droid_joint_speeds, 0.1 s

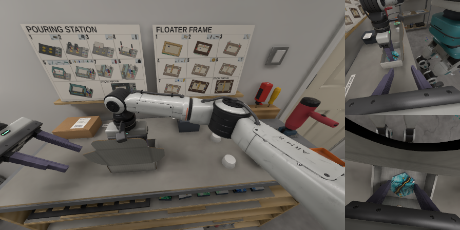R joints 87 -4 -85 67 85 -93 -103, 477 74 872, 0 0 -100, 12 99 0, 80. L joints 105 70 -109 89 145 -79 -86, 437 257 967, -9 -76 -64, -99 12 0, 60. Torso joints 305. Base. Head -12 35. Camera 156 -18 1291, 80 -16 -58, -20 -98 0

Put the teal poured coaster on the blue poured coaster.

[0.00, 0.00, 0.00, 0.00, 0.00, 0.00, 0.00, 0.27, 0.00, 0.00, 0.00, 0.00, 0.00, 0.00, 0.00, 0.53, 0.000, 0.000, 0.000, 0.00, 0.00, 0.00]
